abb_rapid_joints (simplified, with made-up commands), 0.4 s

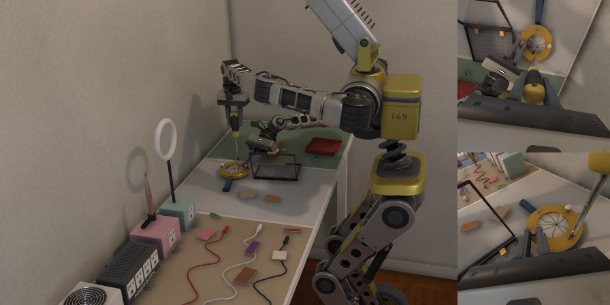R joints 23 32 -40 97 -105 43 -43, 476 -42 39, 37 78 -50, 91 -42 1, 13. L joints 96 -15 -97 36 -79 90 138, 528 -85 192, 0 0 -100, 100 -4 0, 33. Torso joints 366. Base. Camera -142 1696 949, 33 -84 -42, -94 -33 -8
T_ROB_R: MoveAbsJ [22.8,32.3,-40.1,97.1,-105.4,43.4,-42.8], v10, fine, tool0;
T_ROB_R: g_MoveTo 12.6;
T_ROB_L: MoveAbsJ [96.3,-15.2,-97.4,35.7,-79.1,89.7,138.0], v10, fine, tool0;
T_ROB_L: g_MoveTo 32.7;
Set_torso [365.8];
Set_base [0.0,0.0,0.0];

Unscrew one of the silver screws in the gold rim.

T_ROB_R: MoveAbsJ [22.8,32.2,-40.5,96.3,-105.7,43.8,-42.9], v20, fine, tool0;
T_ROB_R: g_MoveTo 0.0;
T_ROB_L: MoveAbsJ [95.9,-14.2,-95.9,37.5,-80.6,90.1,88.3], v20, fine, tool0;
T_ROB_L: g_MoveTo 0.0;
Set_base [-0.3,0.0,0.0];
